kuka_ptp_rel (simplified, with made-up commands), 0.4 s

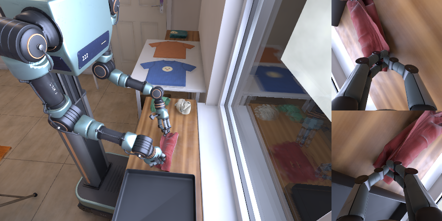R joints -9 -8 88 14 -69 -57, 400 -101 35, 18 35 -92, 59 71 39, 0, tips 0 -4 145, 12 7 149, -12 5 147. L joints -15 -8 91 22 -60 -46, 384 89 36, 30 -43 -85, -75 45 -49, 0, tips 0 1 144, 12 -5 148, -12 1 145. Torso joints 826. Base. Camera 550 -618 846, -17 73 -66, 97 24 1

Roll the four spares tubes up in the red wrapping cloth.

R: PTP_REL {A1 -0.28, A2 0.06, A3 -0.17, A4 0.06, A5 0.54, A6 -1.01}
R: SET_thumb({thumb_x 0.0, thumb_y -2.0, thumb_z 1.6})
R: SET_index({index_x 0.0, index_y 1.7, index_z 1.1})
R: SET_middle({middle_x 0.0, middle_y 1.7, middle_z 1.0})
L: PTP_REL {A1 -0.14, A2 0.10, A3 -0.47, A4 0.38, A5 0.68, A6 -1.47}
